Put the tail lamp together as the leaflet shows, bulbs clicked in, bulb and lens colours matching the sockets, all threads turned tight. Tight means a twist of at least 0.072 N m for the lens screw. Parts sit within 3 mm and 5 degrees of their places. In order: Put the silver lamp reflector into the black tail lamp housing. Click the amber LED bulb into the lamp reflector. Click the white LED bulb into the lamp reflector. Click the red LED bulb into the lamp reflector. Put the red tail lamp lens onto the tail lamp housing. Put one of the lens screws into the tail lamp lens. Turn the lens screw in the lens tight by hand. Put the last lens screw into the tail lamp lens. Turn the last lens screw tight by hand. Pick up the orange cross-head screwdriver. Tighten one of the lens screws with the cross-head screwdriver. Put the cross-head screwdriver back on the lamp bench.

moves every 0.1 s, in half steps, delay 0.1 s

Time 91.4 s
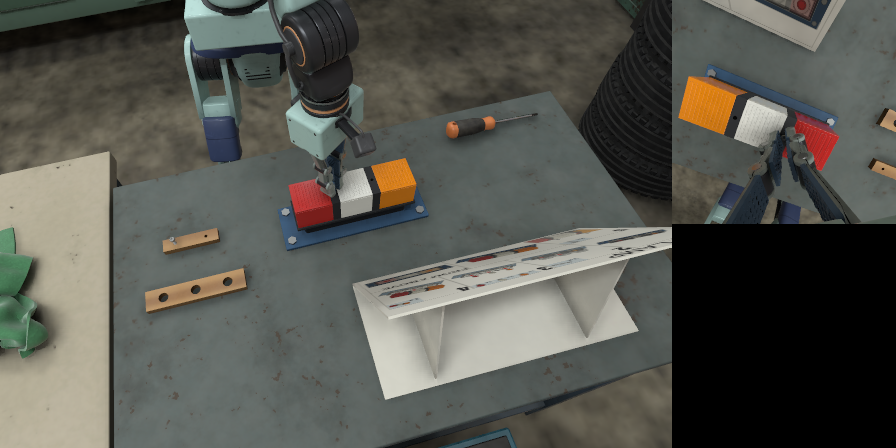C559 R497651355501600500438500422008e460524411

hold
hold
R500500500500494500500
R500500500500464500500
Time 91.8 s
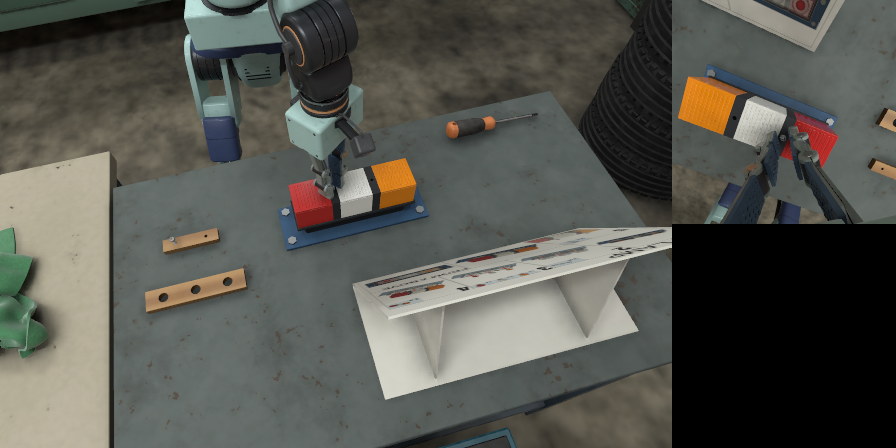C559 R497651355501600500438500421016e460524411

R500500500500432500500
R500502500500410500500
R500502500500398500500
R500502500500394500500e469510485
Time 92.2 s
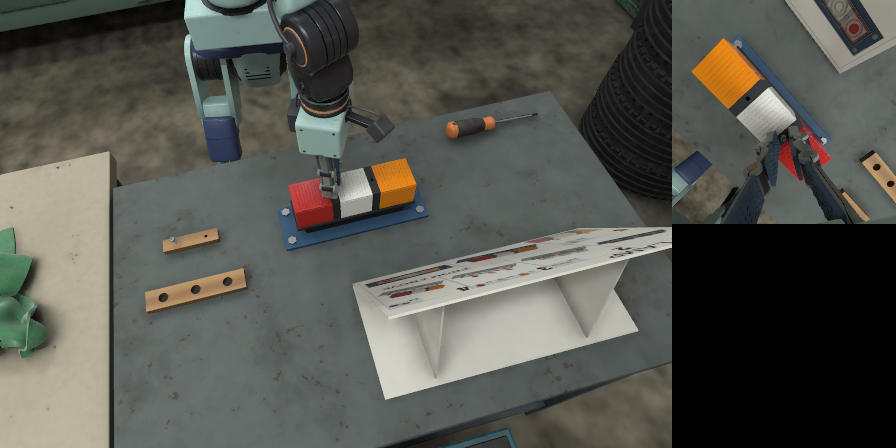C559 R497651355501600500489500401016e457525410

R500500500500394500500
R500500500500394500500
R500502500500392500500e466514482
R500502500500394500500
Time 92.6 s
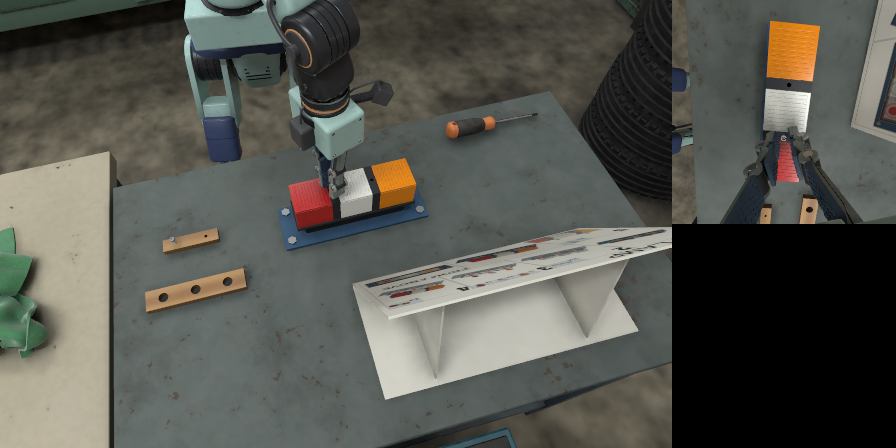C559 R497651355500600500564499424016e451527407

R500502500500392500500
R500502500500392500500e465518481
R500502500501392501500
R500502500501392501500
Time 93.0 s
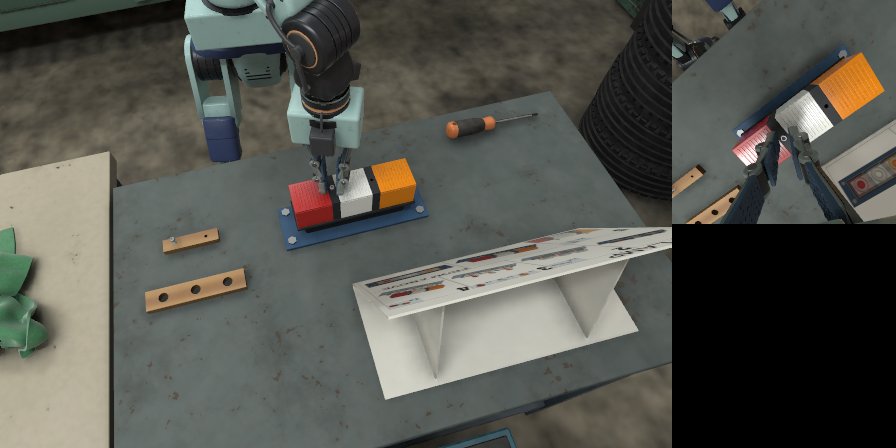C559 R497651355501600499600499496016e444530403

R500502500500394500500e464524482
R499502501501394499500
R497502500501394499500
R500502500500394500500e466528480
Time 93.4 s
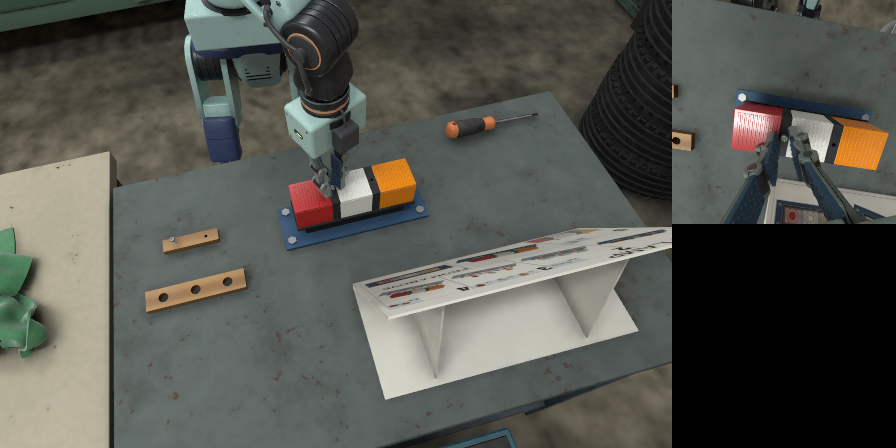C559 R497651355501600500571500570016e436536399

R503502500500394500500
R501502499500392500500
R500502500500394500500e471534481
R501502501500394500500
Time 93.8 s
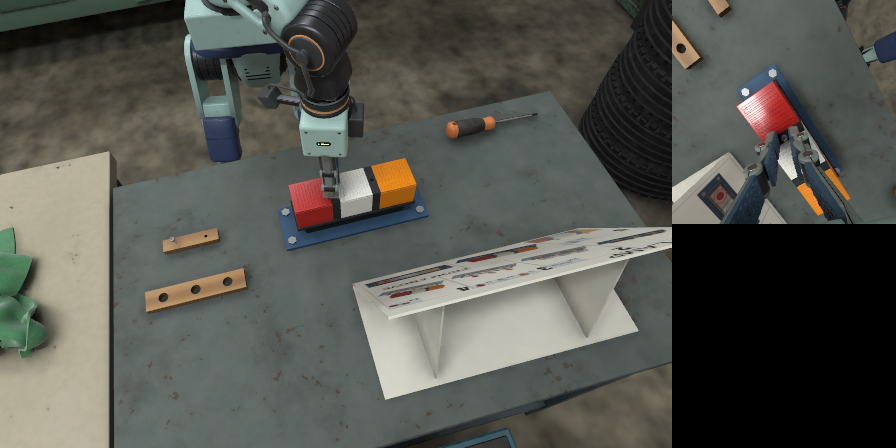C559 R497651355500600500498500600016e429542395

R500502500500392500500e472538482
R500502500500392500500
R500502500500394500500
R500502500500392500500e479538484
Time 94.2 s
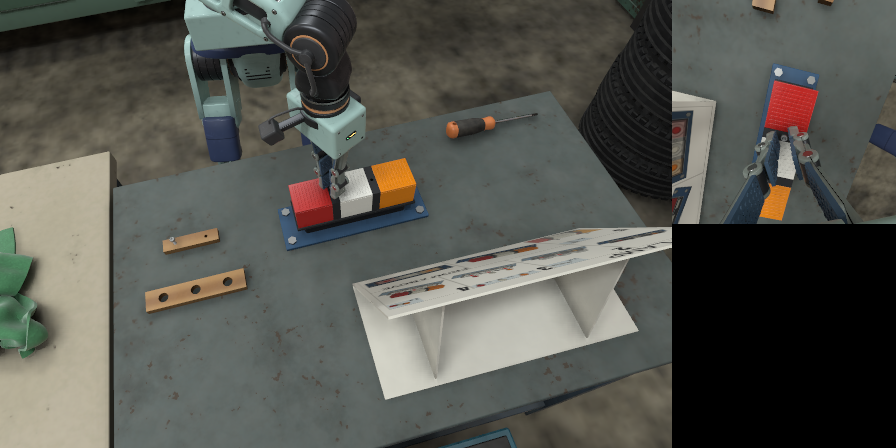C559 R497651355501600500425501566016e423550391

R500502500500392500500
R499502499500394500500e482536487
R500502500500392500500
R500502500500394500500e488534487
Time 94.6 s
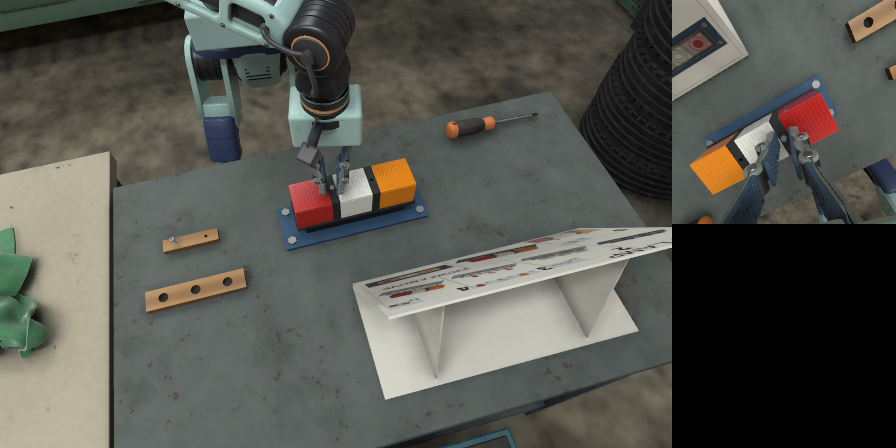C559 R497651355501600500400501490016e419557388

R500502500500394500500
R500502500500404500500e490530490
R500502500500420500500
R500502500500452500500
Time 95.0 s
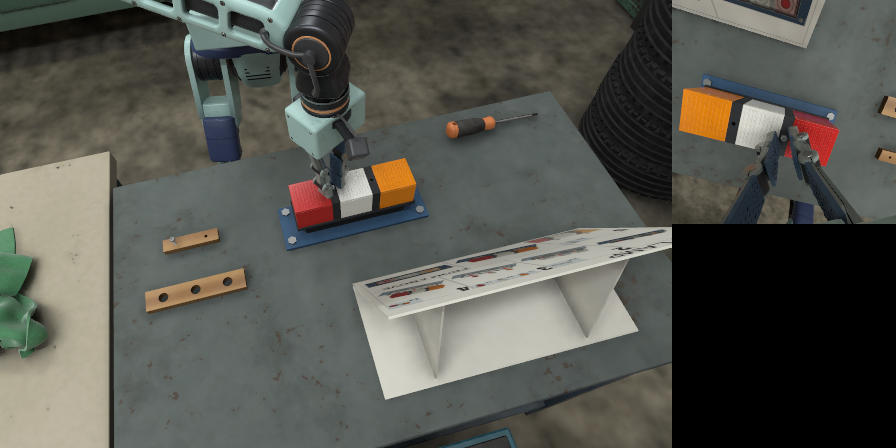C559 R497651355501600499434500425016e416564386

R499502501500484500484
hold
hold
R501500499
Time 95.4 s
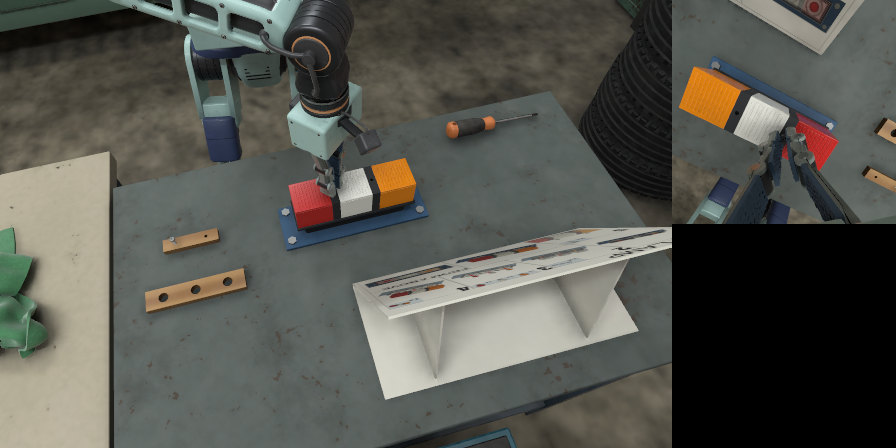C559 R497651355501600499446500416008e415566385

hold
hold
R501500499500506500500
R501500499500534500500e504494501
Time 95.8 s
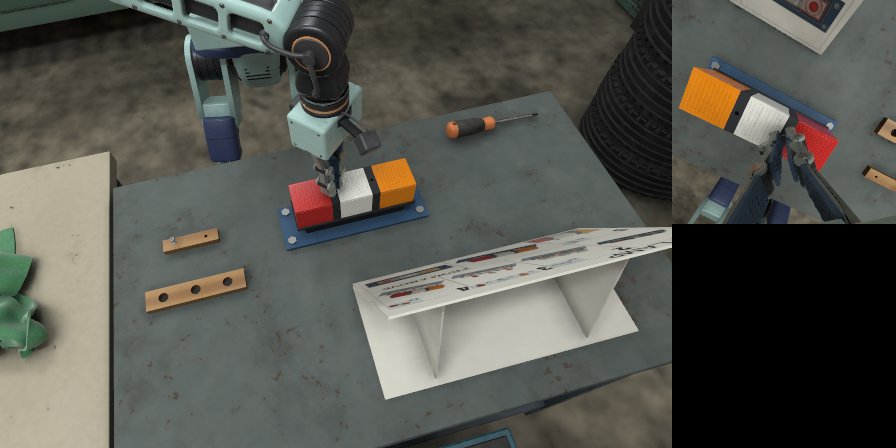C559 R497651355501600500445500417008e415566385

R501500499500568500500
R501500499500590500500e510476507
R501500499500602500500
R501500499499606501500e513468510
